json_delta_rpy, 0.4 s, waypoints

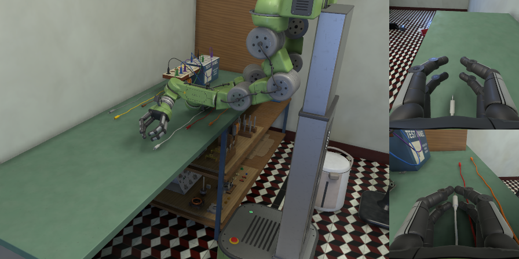R 453 -235 27, 0 -96 -29, -100 0 0, 0, tips 18 -7 147, 18 8 147, -18 17 148, -18 -13 147. L 453 405 92, -1 87 -49, 100 1 0, 22, tips 18 19 147, 18 -19 147, -18 -19 146, -18 19 147. Base. Camera -272 1453 742, 40 -80 -44, -89 -46 3

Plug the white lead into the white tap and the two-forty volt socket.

{"right": {"position": {"x": -1.1, "y": -1.2, "z": -2.8}, "rotation": {"roll": 0.1, "pitch": 0.1, "yaw": -0.1}, "grip": 0.02, "thumb": {"thumb_x": 0.0, "thumb_y": -2.1, "thumb_z": 0.3}, "index": {"index_x": 0.0, "index_y": 1.4, "index_z": 0.3}, "middle": {"middle_x": 0.0, "middle_y": -9.8, "middle_z": -1.8}, "ring": {"ring_x": 0.0, "ring_y": 3.0, "ring_z": -0.2}}, "left": {"position": {"x": 0.1, "y": -0.3, "z": 0.2}, "thumb": {"thumb_x": 0.0, "thumb_y": -0.4, "thumb_z": 0.0}, "index": {"index_x": 0.0, "index_y": 0.4, "index_z": 0.0}, "middle": {"middle_x": 0.0, "middle_y": 0.4, "middle_z": 0.0}, "ring": {"ring_x": 0.0, "ring_y": 0.3, "ring_z": 0.0}}, "base": {"forward": 0.0, "left": -0.2, "turn_left": 0.0}}
